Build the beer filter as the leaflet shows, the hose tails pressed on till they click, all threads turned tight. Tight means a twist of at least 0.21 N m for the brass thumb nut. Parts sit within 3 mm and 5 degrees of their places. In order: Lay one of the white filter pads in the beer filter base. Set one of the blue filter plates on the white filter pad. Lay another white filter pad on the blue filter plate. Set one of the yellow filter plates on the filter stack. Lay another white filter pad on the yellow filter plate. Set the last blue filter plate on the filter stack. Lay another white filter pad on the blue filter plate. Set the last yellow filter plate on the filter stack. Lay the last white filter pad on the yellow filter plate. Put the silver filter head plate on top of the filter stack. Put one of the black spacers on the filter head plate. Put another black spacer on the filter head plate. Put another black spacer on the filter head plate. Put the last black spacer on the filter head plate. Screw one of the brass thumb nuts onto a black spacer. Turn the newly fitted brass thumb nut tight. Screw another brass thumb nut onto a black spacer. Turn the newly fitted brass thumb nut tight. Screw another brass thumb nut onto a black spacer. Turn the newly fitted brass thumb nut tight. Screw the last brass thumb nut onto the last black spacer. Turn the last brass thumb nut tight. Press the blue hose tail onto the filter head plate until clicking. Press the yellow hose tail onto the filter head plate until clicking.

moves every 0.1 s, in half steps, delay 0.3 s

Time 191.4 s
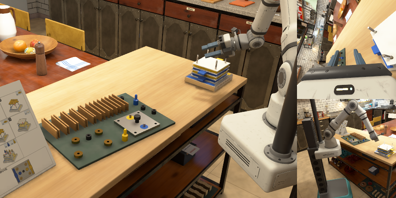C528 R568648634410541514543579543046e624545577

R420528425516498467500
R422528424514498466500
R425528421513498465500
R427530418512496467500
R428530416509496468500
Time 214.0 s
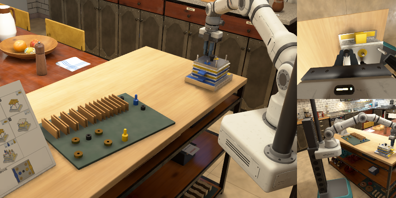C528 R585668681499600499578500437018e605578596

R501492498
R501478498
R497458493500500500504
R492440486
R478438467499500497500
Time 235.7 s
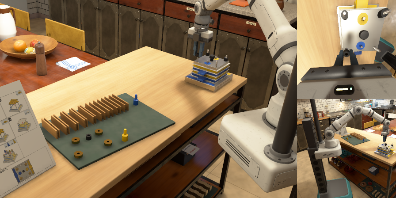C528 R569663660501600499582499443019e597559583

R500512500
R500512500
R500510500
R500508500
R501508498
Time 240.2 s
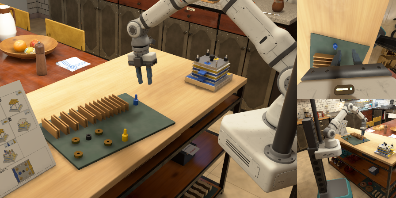C528 R504667583518598490588479458034e557555548

R429522407504494505500
R430522408505494508500
R430522408505494508500
R429522407504494509500
R429522407502494511500
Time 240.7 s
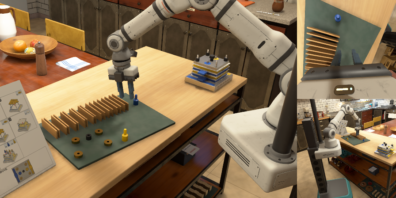C528 R486673560517598495590483461034e547560535

R429522407503494514500
R432522409501494513500
R434524410500494514500
R444522424500496512500
R459514445501498510500
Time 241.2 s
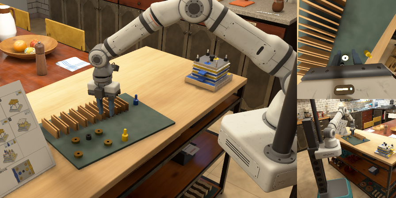C528 R468679537509600499593491465034e539566522

R476506471
R490502489
R498500499499498502500
R500500500
hold
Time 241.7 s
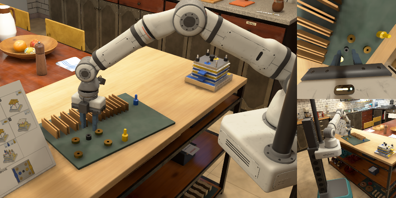C528 R456683520500600501595500468034e534573513

hold
R500510500
R501520498
R501534498
R499542497
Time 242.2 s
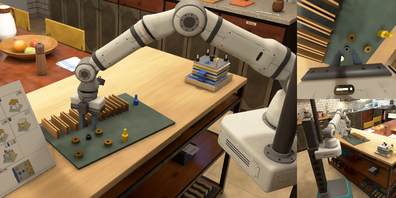C528 R456683520500600500595500469034e534573513

R499538497
R500528500
R500512500
hold
hold
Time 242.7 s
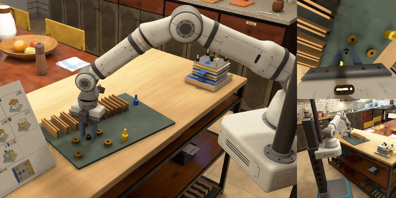C528 R456691519500600500595500469034e532578513

R500500500500500500466
hold
hold
hold
hold
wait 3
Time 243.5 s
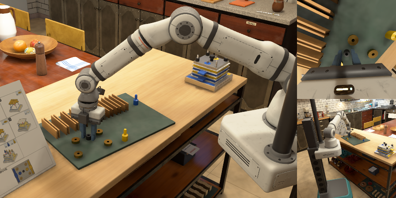C528 R456693520500600500595500469024e531579513

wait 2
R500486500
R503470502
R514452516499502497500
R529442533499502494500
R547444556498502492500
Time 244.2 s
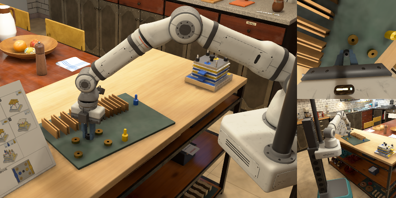C528 R456692520500600500595500469017e532579513

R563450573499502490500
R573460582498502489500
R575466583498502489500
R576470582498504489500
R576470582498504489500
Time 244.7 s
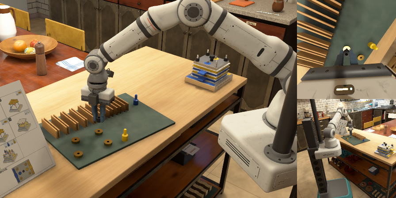C528 R466679532505600499594495467017e538567518

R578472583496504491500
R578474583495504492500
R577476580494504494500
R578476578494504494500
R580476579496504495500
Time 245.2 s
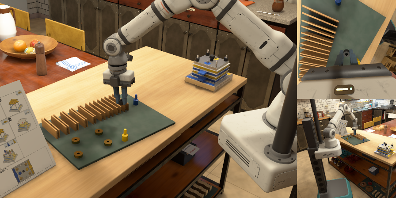C528 R483672550513599496593487465018e547557530

R580476579497504498500
R581476578496504500500
R581478578496504500500
R581478578497504501500
R581480578498506503500
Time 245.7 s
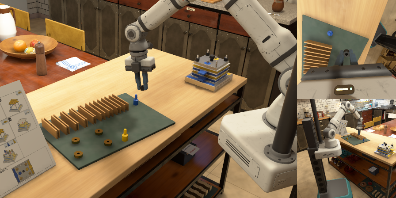C528 R505665573516598490591482462017e558549541

R579478577500506504500
R582480576500506504500
R582480576500504504500
R583480574501506506500
R583480574504506505500
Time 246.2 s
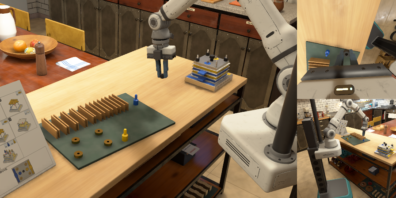C528 R523660590513598487589483459017e571543550

R584482573504506505500
R586484574506506506500
R588484575506506506500
R589484573507508504500
R588486570507508504500
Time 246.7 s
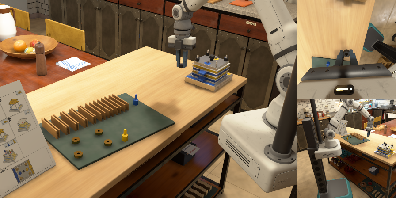C528 R546655611507599488588488454017e585539557

R588488570510508504500
R590488571510506504500
R591492570508506503500
R590500567508508503500
R584516558507506500500
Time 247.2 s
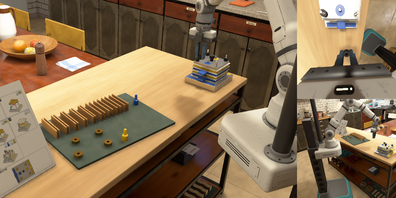C528 R568652629501600494585496448017e598538563

R569528549506504499500
R543534530503502499500
R519532515
R505518503
hold
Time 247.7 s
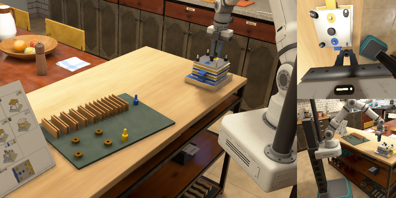C528 R589655644500600499583500443017e607540570

hold
R498500499
hold
hold
hold
R500502500
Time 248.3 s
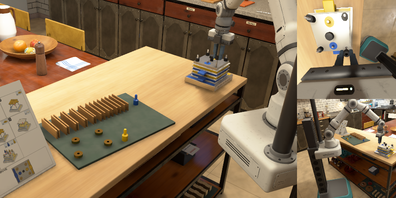C528 R590658645500600499582500443017e608543572

R500506500
R498510499
R498510499
R501510498
R501512498
R501512498
R500512500
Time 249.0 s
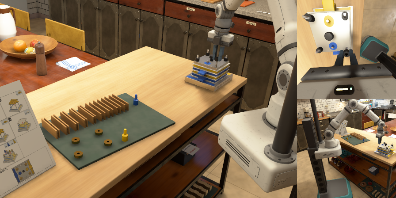C528 R589660645499600499582500443017e608543573

R500512500
R500512500
R500512500
R500512500
R500512500
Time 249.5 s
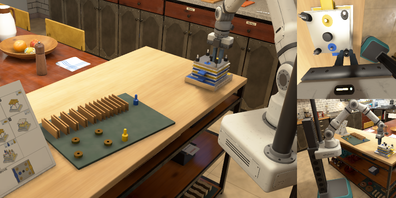C528 R590663645500600499582500443017e608545574

R500510500
R500510500
R500508500
R501508498
R501506498
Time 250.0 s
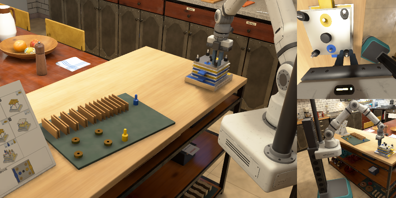C528 R590666645500600499582500443017e607546576

R500506500
hold
hold
R500502500
R502502501
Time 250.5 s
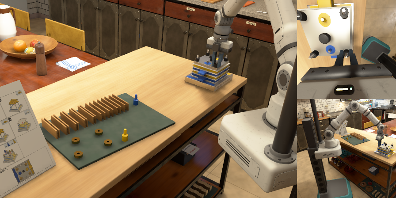C528 R590668645500600499582500443017e607547577

hold
hold
hold
R500502500500500500512
hold
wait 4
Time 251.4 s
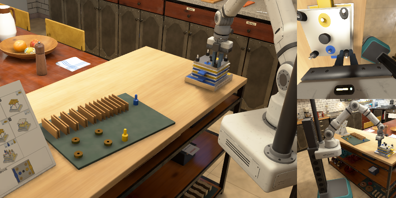C528 R590668645499600499582500443021e607547577

R500490500
R500478500
R498460496500498500513
R493448493
R473446478499490497500
R449458458496482495500
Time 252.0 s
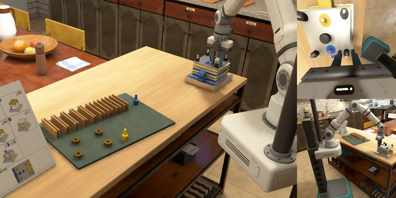C528 R590667645499600499582500443029e607546576

R427476439493474496500
R418492431493472496500
R416504427493470496500
R414510426492470495500
R414512426490470496500
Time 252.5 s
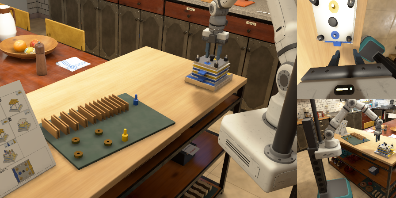C528 R581656637502600497588497453042e603540568

R417514426490472496500
R418516424492472497500
R418516424493474496500
R418518424493474496500
R418518424493474496500
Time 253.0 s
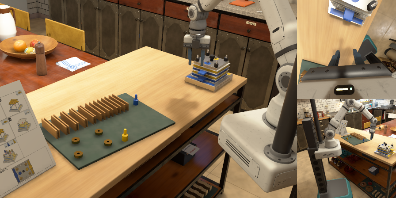C528 R559658619507599492597491478042e592539562

R419518422494474498500
R421518423494476498500
R421518423497476498500
R421520423497476498500
R419520422497476501500
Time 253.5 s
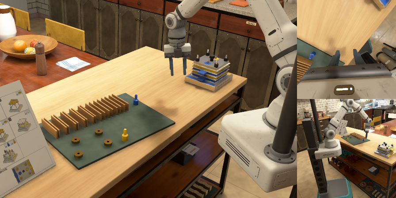C528 R539662600514598489599486501042e578541555

R421520423499476502500
R421520423499476502500
R420520425501478503500
R420522425500478504500
R420522425501478506500
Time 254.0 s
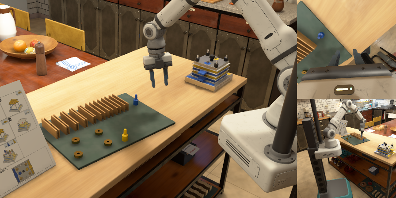C528 R519667580517598490596486522042e565546546

R419522422501478506500
R419520422502478508500
R421520423502478508500
R421520423502478511500
R419524422502480511500
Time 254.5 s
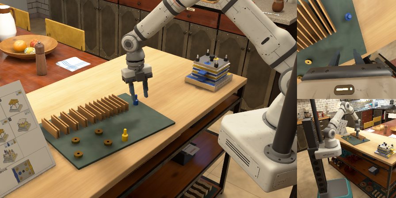C528 R499673561516599494590488541042e553552536

R419524422501480513500
R420524425501480513500
R423524427501482513500
R436520440502486511500
R456514458502490508500
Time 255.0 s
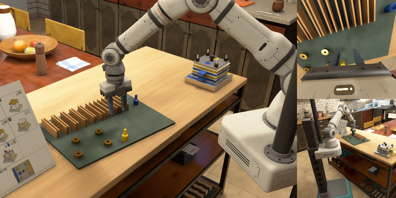C528 R480678544509600498583493555042e543560525

R475506477500494507500
R489502491
hold
hold
hold
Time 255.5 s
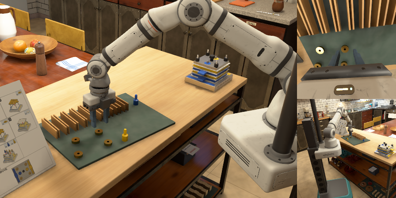C528 R464683528500600500575499566042e538567517

R501502498500496500500
R501508498500490500500
R499516497500482500500
R499522497500476500500
R499526497500474500500
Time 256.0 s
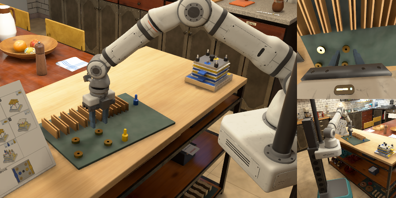C528 R464684528500600500574500567042e538567517

R499528497500476500500
R498528499500486500500
R500528500500494500500
R500518500
hold
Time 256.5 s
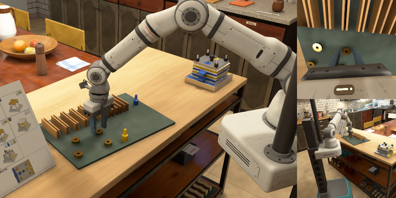C528 R464690527500600500559500580042e536570517

hold
R500500500500500500460
R500500500500500500460
R502500501500500500461
hold
hold
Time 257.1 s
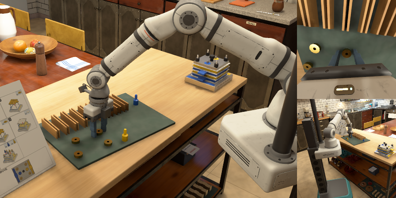C528 R464693527500600500559500581039e535573517

hold
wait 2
R500484500
R501468503501498498500
R510448518501494498500
R523440538500488496500
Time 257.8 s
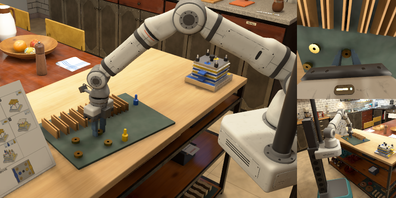C528 R464693528500600500559500581029e535573517

R537438564499480494500
R547444582500476493500
R553454591501474491500
R559460594501474491500
R559464594501472491500
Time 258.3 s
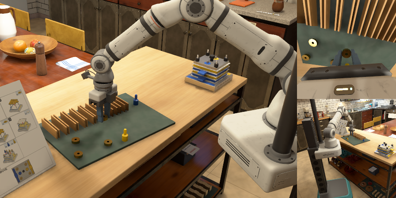C528 R469680537502600500550499587029e539564521

R560466595498472492500
R560468595496472491500
R563470595495474492500
R561470594495474492500
R562472592494474494500
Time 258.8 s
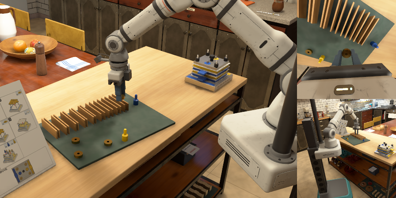C528 R482671558508600501530497595029e548556532

R562474592493474496500
R564474593492474497500
R564474593492472497500
R564478593492472497500
R565480591491472499500
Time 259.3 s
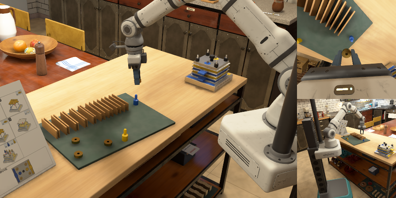C528 R499663584514599497505502600029e557553544

R568480591491474499500
R569480589492472502500
R569482589493472503500
R572484588493472503500
R573484587495472504500
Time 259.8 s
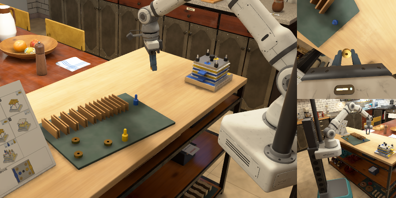C528 R516658607516598493481510598029e566552556

R573486587494472506500
R576486586496474507500
R577488587497474505500
R577490584498474506500
R578490583498474506500
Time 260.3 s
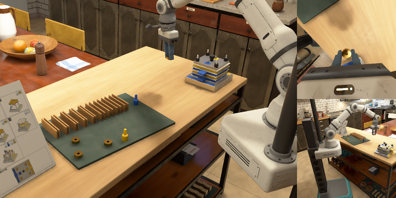C528 R534654629513599490457515589029e576554567

R579490581500474507500
R580492582502476508500
R580492582502476508500
R580494582505478508500
R582498580505478508500
